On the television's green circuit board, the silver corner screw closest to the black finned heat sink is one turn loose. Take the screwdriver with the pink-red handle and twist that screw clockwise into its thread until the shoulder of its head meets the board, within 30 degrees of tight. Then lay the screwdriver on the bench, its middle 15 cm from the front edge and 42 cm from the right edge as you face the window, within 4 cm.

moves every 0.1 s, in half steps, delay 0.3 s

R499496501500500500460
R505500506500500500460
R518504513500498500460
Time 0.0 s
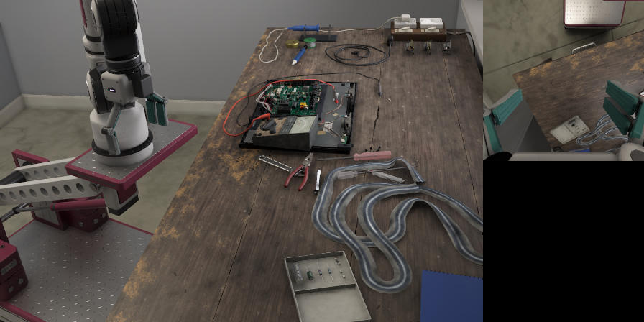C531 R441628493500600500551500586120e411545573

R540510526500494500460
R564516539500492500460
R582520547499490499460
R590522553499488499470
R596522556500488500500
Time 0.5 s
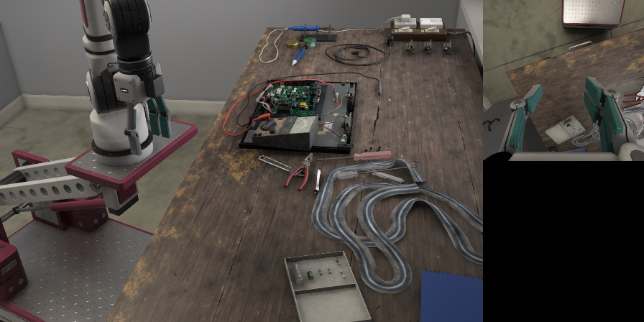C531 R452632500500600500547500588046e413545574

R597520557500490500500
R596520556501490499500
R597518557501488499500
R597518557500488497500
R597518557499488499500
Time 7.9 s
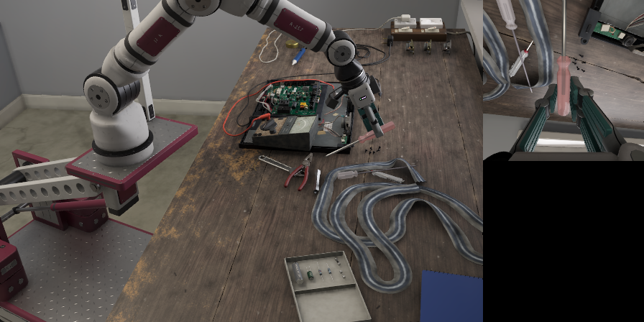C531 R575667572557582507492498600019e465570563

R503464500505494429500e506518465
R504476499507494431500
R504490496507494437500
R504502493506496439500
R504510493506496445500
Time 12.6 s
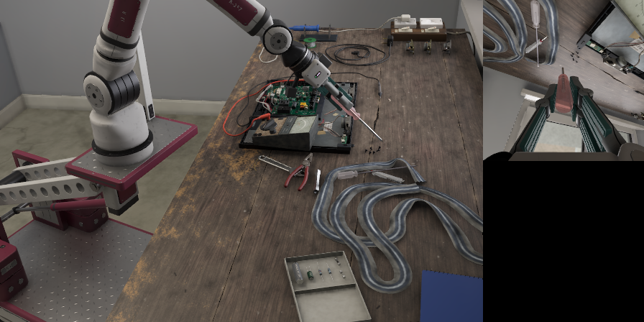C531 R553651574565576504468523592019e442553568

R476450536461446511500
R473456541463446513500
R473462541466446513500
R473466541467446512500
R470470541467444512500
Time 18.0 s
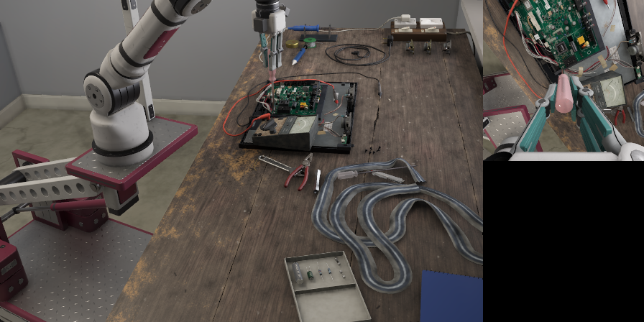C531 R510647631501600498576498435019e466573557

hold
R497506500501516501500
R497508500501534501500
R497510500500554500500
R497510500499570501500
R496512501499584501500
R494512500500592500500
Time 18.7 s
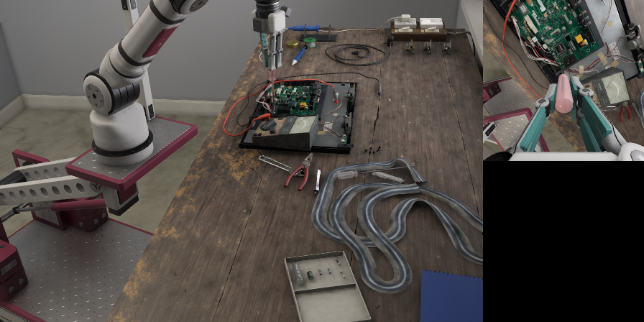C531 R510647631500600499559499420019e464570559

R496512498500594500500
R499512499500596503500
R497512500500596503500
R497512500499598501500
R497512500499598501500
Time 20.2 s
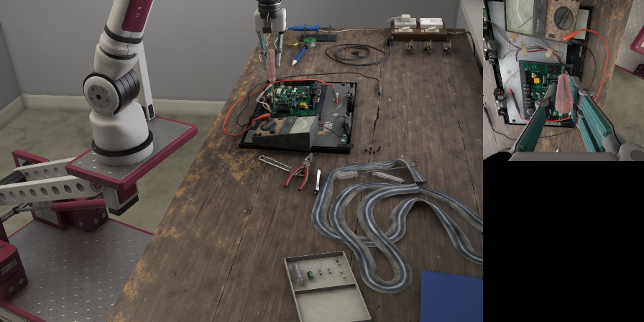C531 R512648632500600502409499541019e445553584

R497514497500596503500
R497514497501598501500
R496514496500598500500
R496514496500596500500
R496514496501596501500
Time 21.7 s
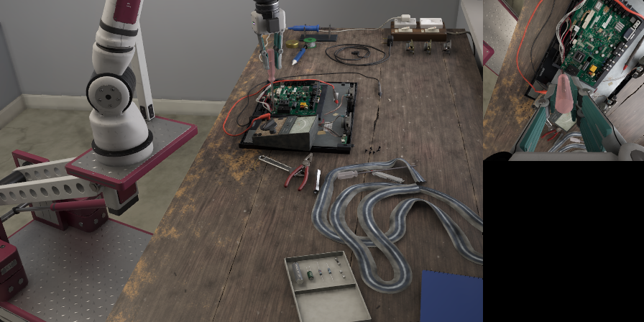C531 R511648631502600499600498505019e438549597

R496516498499588501500
R496516498499576501500
R494516500499564501500
R496516498499548501500
R496516498499528501500
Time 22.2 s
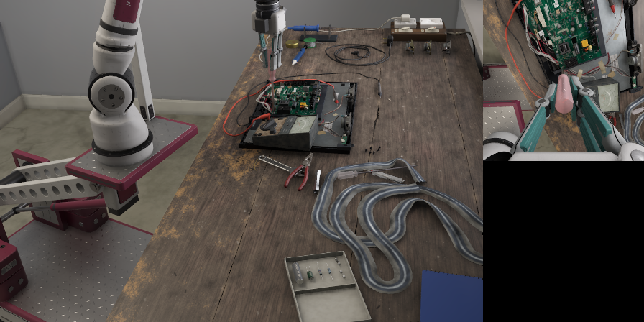C531 R511648631501600498572499431019e438550600

hold
hold
hold
R497502497
R496486496500500500500
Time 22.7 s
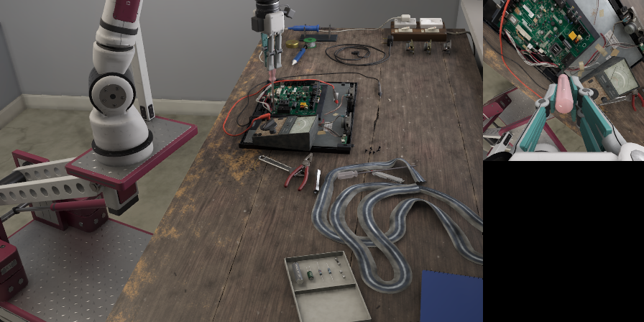C531 R510648632500600498555498416019e437550600

R491466487501496499500
R485446475507492496500
R476430451510486493500
R469418428513480491500
R461422411515478489500
R457438398516478491500
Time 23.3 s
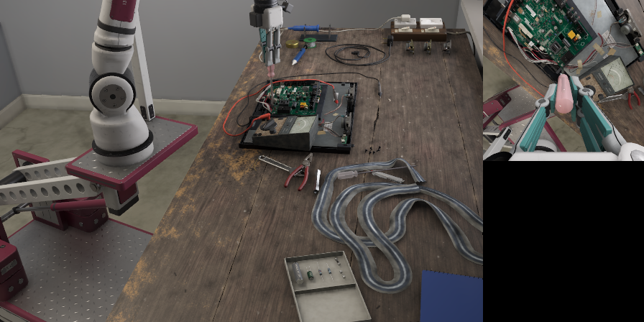C531 R508638625503600503560501420019e428547596

R456456388516478491500
R455474384513478491500
R455492378513478491500
R455506378513478491500
R455520378513478491500
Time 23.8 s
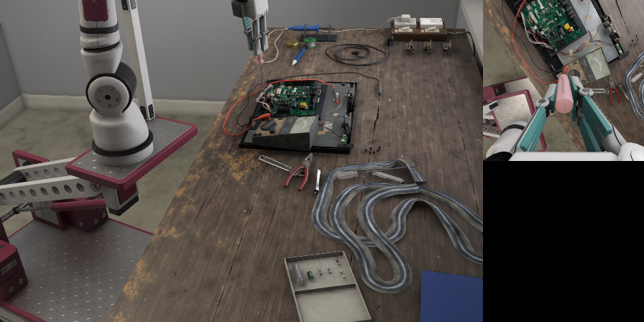C531 R499624601510598518574505433019e406544591

R459530380513478491500
R462544385513478491500
R463556387513478491500
R466566393513478491500
R471574401513478491500
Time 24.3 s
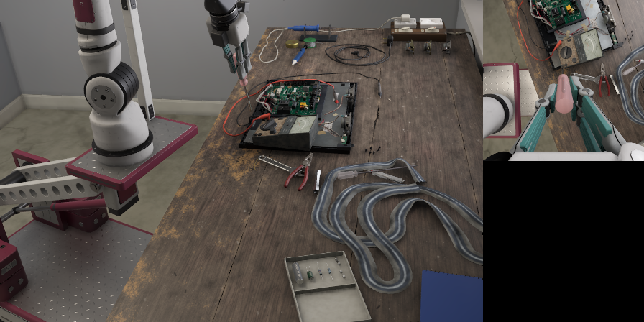C531 R487631564514592536587505451019e409544587

R475582414513478491500
R480584426513480491500
R486574444510482490500
R491562461507486493500
R494540479504492496500
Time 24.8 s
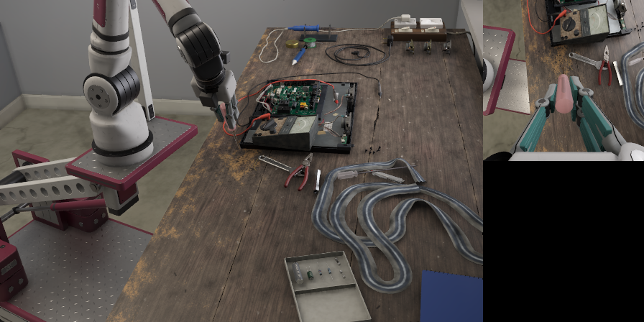C531 R481650541514586550595503468019e435551570

R496526487500494497500
R495522483490496501500
R492528474480500505500
R491528470473502506500
R491528473473500506500
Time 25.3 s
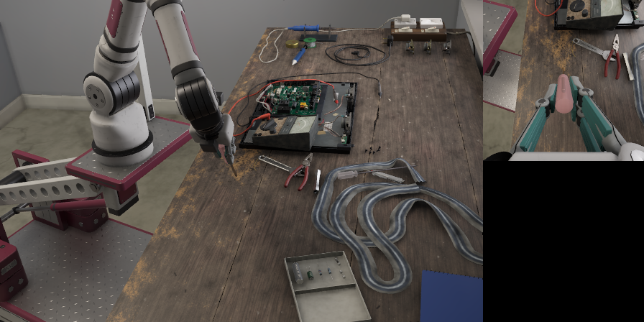C531 R479663532513583555597500477019e444557560

R492530474473500506500
R492532477474500508500
R494530481476500506500
R495530483476500506500
R495530486477500505500
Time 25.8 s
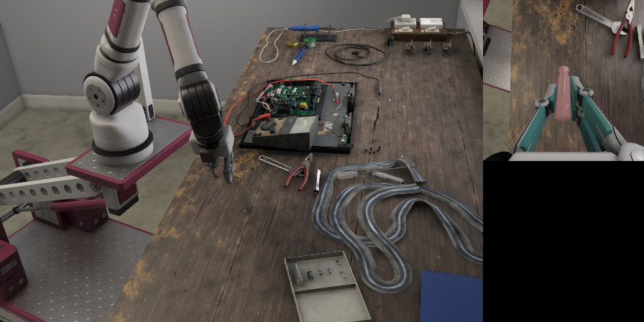C531 R478673524508594533597500477019e446557562

R496530490479500503500
R496530493480500505500
R496528493480500505500
R497526494483500505500
R497524497483500505500
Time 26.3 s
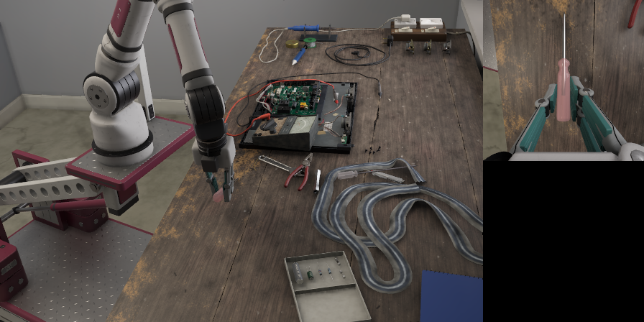C531 R477681520504599517597500477020e449558565

R499522499484498504500
R500516500486498502500
hold
R497502500
hold
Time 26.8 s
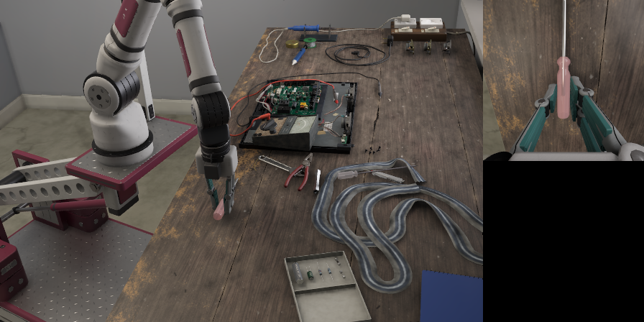C531 R477689519501600502597500478020e453559567

hold
R499498501497500500517
hold
R499496501
R500494500499500501500
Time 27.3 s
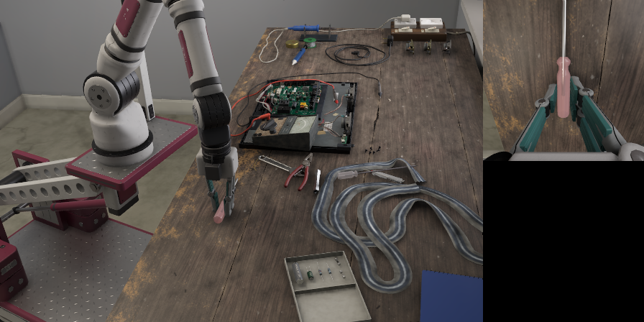C531 R476689519500600501597500477024e453559568

R500484500
R499474501
R497454500
R499438501
R499430501
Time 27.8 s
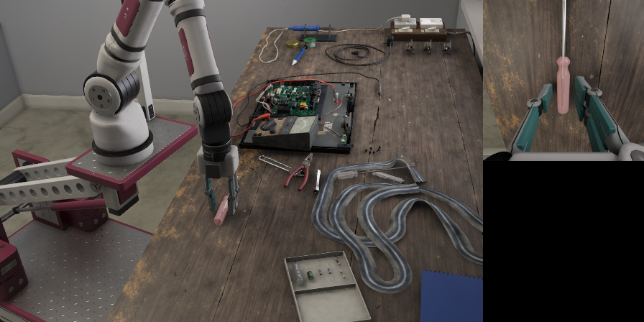C531 R476687519500600500597500477036e452558569

R499434501
R499448499
R497466500
R499482501
hold
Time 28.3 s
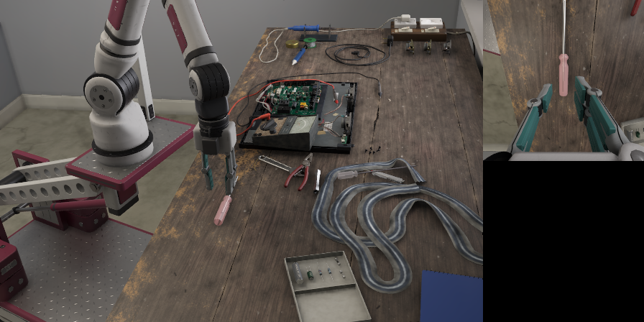C531 R477671519500600500597500477036e442552576

hold
hold
hold
hold
R499498501
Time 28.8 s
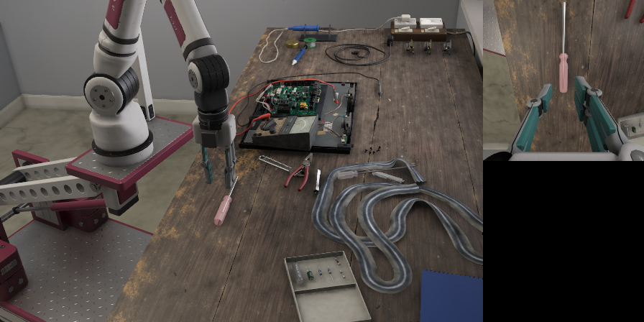C531 R477669519500600500597500477036e441552576

hold
R499498501
hold
hold
hold
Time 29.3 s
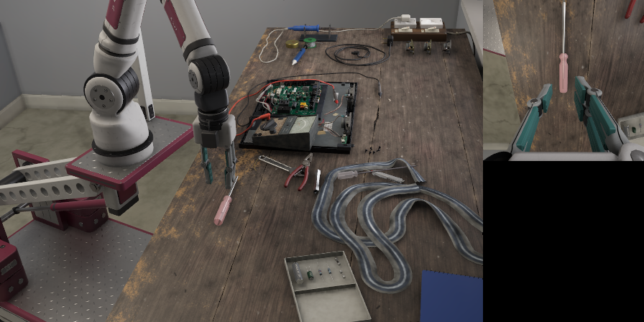C531 R477670519500600500597500477036e441552576

done
